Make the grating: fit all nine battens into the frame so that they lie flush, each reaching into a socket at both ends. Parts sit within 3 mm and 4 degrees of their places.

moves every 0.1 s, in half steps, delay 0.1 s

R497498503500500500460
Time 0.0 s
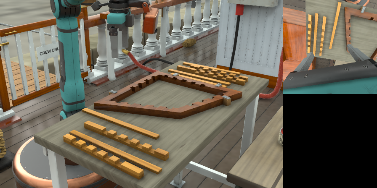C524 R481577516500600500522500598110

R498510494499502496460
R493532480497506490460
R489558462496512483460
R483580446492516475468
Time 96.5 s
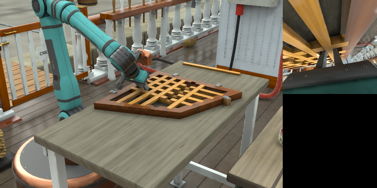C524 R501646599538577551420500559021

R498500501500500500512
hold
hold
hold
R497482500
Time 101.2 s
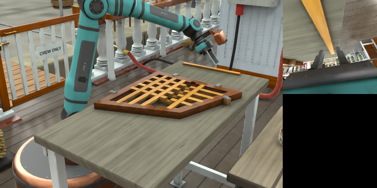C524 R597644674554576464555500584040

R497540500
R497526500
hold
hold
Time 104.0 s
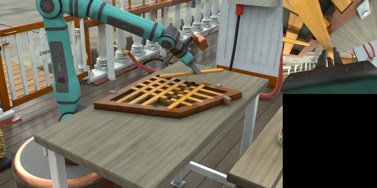C524 R562635620561576523465500594021

R425496390500444500500
R424498389500444500500
R422498390500444500500
R424500392500444500500
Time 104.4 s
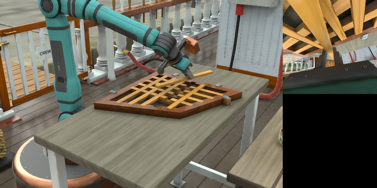C524 R549635601551575541437500577021

R429506401498448501500
R439518416500456503500
R455532441500470503500
R473538465500482503500
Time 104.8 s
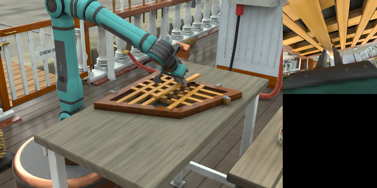C524 R541637590542575551422500563021

R487532485
R493520495498496501500
hold
hold
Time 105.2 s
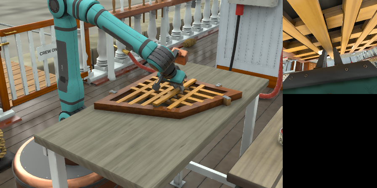C524 R539641587539576552420500560021

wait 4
R500498503
R501498504
hold
hold
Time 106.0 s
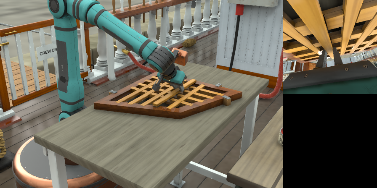C524 R540641588539576552420500560021

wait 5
R497498503
R497500503
R497502503
R498504501
R498506501
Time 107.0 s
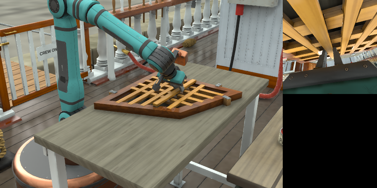C524 R540642588539576552420500560021

R500506503
R500506503
R498504504
R497506503
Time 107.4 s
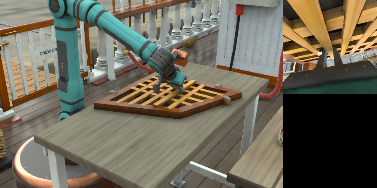C524 R540643588539576552420500560021

R496506501
R497506500
R497510500
R498508501
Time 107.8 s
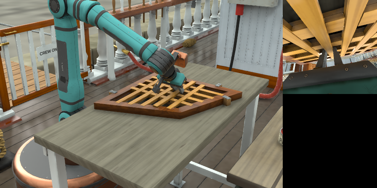C524 R540644588539576552420500560021

R498506501
hold
hold
R498500501499500498512
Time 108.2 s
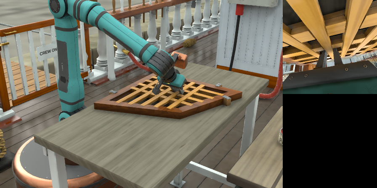C524 R540645588539576552420500560021

hold
hold
R498496501500500500500
R498492501
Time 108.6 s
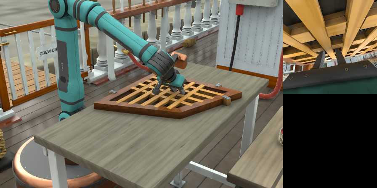C524 R540646588540576552420501560033

R498474501
R498450501
R498420501
R498400501500500500527
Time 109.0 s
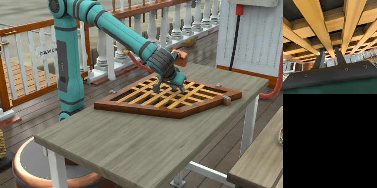C524 R540638588539576552420500560033

R496386498
R492384494
R487392488
R484408482
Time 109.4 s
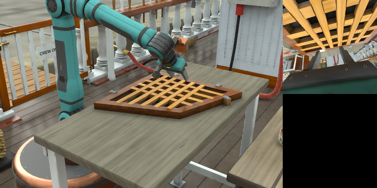C524 R539622587539576552420500560060

R484426482
R486444483
R489462491
hold
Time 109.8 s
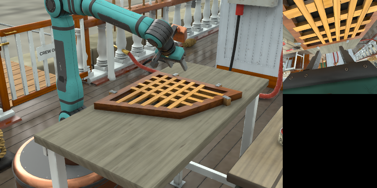C524 R537614584539576552420500560060

hold
hold
hold
hold
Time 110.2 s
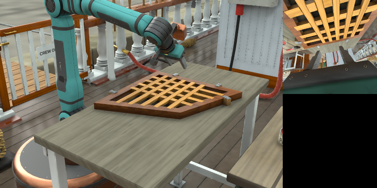C524 R537613584539576552420500560060

hold
hold
hold
hold
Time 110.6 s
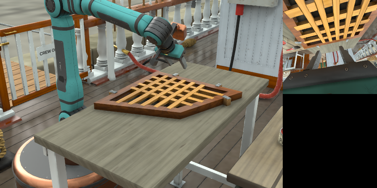C524 R537613584539576552420500560060

hold
hold
hold
hold
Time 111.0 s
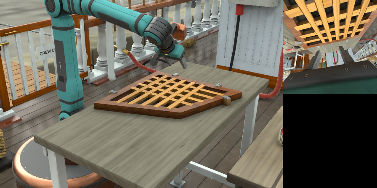C524 R537613584539576552420500560060

done
